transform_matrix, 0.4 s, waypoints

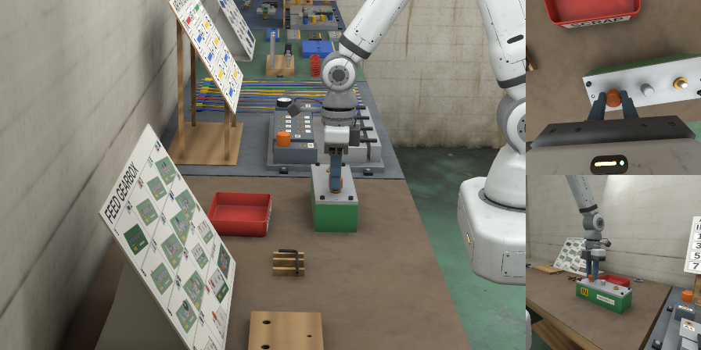R 426 -6 91, 0 0 -100, 0 -100 0, 27. Base. Camera 408 1660 672, 9 -94 -33, -99 -10 1
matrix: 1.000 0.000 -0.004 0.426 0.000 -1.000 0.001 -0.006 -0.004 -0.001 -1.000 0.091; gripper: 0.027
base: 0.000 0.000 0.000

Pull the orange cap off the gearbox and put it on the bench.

matrix: 1.000 -0.008 -0.003 0.427 -0.008 -1.000 0.000 -0.007 -0.003 0.000 -1.000 0.113; gripper: 0.000
